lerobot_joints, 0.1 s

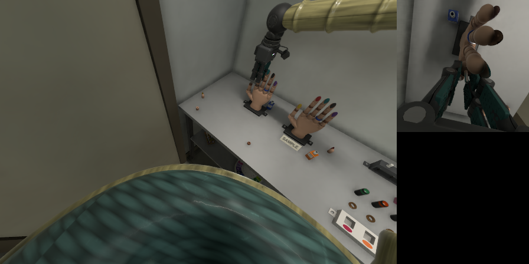R joints 119 18 58 88 -60 -72 -9, 796 16 940, 0 0 -100, -92 40 0, 16. Torso joints 530. Camera 115 29 1367, 51 23 -83, 41 -91 0
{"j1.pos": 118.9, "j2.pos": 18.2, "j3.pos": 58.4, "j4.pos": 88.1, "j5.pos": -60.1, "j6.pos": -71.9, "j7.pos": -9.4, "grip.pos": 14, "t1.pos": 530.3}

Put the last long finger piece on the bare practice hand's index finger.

{"j1.pos": 118.7, "j2.pos": 18.2, "j3.pos": 57.9, "j4.pos": 88.5, "j5.pos": -60.5, "j6.pos": -71.1, "j7.pos": -9.2, "grip.pos": 0, "t1.pos": 530.3}
